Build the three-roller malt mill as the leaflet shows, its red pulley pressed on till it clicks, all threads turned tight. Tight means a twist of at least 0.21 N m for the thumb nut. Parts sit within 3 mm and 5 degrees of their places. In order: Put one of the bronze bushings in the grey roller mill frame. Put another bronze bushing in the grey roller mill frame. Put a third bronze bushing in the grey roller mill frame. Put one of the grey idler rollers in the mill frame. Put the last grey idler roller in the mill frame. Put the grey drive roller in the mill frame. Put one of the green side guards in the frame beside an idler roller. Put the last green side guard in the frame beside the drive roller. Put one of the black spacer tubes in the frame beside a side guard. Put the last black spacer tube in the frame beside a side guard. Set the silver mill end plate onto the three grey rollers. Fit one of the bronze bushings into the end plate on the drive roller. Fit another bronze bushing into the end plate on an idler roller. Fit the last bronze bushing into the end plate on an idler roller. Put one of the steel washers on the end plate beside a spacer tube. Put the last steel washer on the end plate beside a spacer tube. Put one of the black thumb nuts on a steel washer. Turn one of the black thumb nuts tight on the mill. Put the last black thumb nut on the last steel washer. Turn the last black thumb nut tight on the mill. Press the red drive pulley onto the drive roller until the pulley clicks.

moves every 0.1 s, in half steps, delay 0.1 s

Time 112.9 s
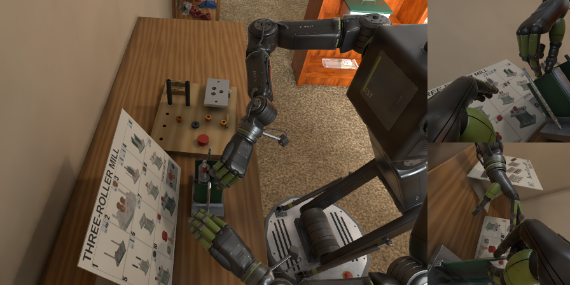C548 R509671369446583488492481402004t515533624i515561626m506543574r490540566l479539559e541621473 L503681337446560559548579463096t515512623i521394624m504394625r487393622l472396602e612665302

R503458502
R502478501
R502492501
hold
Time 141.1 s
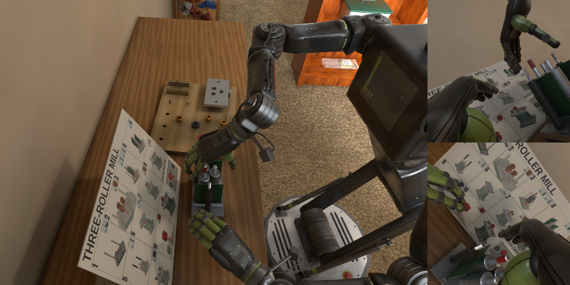C548 R503664375497600509404500473096t515488623i521602625m504606625r488607621l472604602e540613454 L503681337446560559548579463096t515512623i521394624m504394625r487393622l472396602e612664303

R509510606498510499500
R509504603498510499500
R508510605498508499500e516504591
R508512605498508499500e524502597
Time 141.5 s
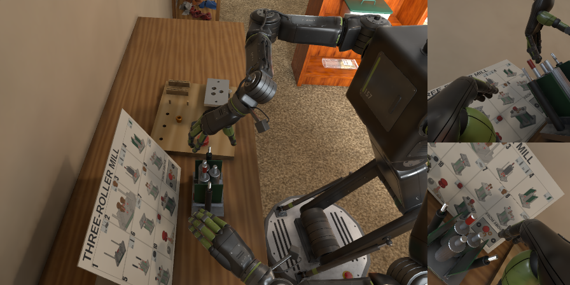C548 R504665397498600508402500480096t515488623i521602625m504606625r488607621l472604602e541614476 L503681337446560559548579463096t515512623i521394624m504394625r487393622l472396602e612665302

R509512606498508499500e529502590
R509510606498510499500
R508508605498510499500
R507508602497508500500
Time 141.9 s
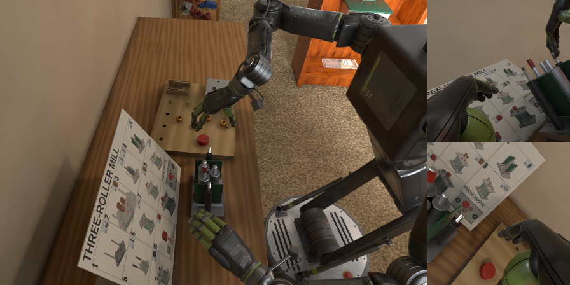C548 R506668420499600506401500487096t515488623i521602625m504606625r488607621l472604602e547615497 L503682338446560559549579463096t515512623i521394624m504394625r487393622l472396602e612665302

R509512603497508500500e555500583
R508510605498510499500
R508508605498510499500
R509510603498508499500
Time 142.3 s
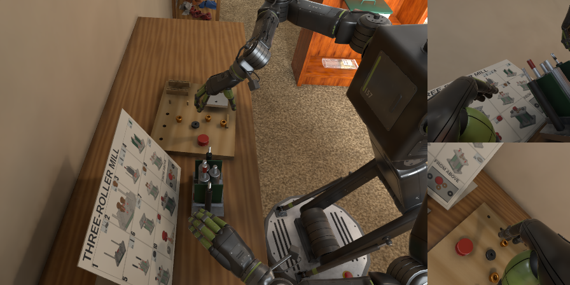C548 R507670443499600504400500494096t515488623i521602625m504606625r488607621l472604602e559615515 L503681338446560559548579463096t515512623i521394624m504394625r487393622l472396602e612665302

R509510603498508499500
R509512603497510500500
R507514602499510502500e568492546
R508516600500508500500
